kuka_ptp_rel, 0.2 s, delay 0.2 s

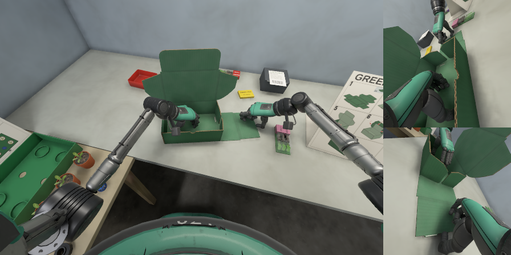R joints 36 40 -36 65 90 -59 -71, 535 -254 -1, 6 8 -99, 43 90 10, 28, tips 15 16 107, 16 76 108, 6 43 74, -10 40 67, -21 39 60. L joints 23 12 -29 89 37 -66 -35, 492 31 18, 7 3 -100, -51 86 -1, 57, tips 14 -9 124, 21 -79 125, 4 -83 126, -12 -83 121, -28 -86 109. Torso joints 304. Base. Head 1 51. Camera 101 2 570, 58 2 -81, 2 -100 0

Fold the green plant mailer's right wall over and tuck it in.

R: PTP_REL {A1 1.91, A2 0.62, A3 -1.17, A4 2.85, A5 -1.23, A6 -3.22, A7 1.82}
R: GRIP(27.2)
L: PTP_REL {A1 0.04, A2 -0.02, A3 -0.02, A4 -0.06, A5 0.00, A6 0.01, A7 0.00}
L: GRIP(58.6)
L: SET_index({index_x 0.3, index_y -2.6, index_z -0.5})
